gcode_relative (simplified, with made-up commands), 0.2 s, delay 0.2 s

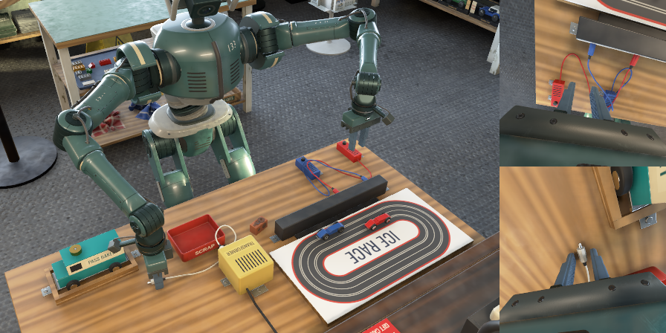R 532 -396 835, 0 0 -100, -98 20 0, 28. L 464 294 945, -1 1 -100, 0 -100 -1, 28. Base. Camera 1328 -615 1842, -66 41 -63, 52 85 0

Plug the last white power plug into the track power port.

T1 G91 G1 X0.3 Y0.1 Z-0.3 A0.0 B0.0 C0.0 S0.5
